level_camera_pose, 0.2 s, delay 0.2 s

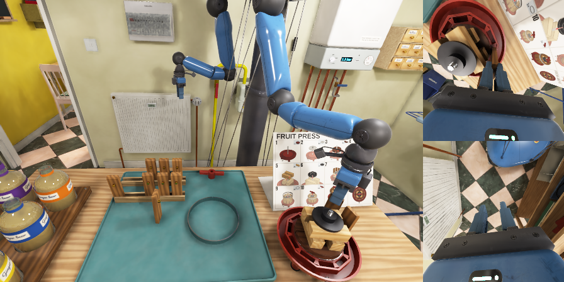R -181 433 1226, 0 100 0, 41 0 -91, 30. L 399 444 414, 1 100 0, 68 0 74, 11. Base. Camera 617, 2 53 85, 100 -5 0
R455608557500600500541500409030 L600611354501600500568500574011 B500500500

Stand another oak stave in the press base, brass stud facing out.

L600613353501600500568499574021
